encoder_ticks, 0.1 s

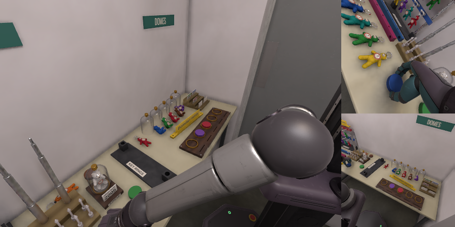R joints -62 67 -36 84 30 8 12, 573 325 871, 2 -11 -99, 98 18 0, 51, tips 15 13 125, 24 79 125, 6 80 125, -10 41 64, -21 39 57. Torso joints 777. Base. Camera 346 510 1499, 19 -82 -54, -97 -23 0
1347,2814,1642,3009,2389,2137,2186,51,15,13,125,24,79,125,6,80,125,-10,41,64,-21,39,57,777,0,0,2048

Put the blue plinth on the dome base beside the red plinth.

1343,2781,1636,3034,2382,2144,2179,36,16,20,124,23,75,125,6,75,124,-10,41,61,-21,39,56,777,0,0,2048
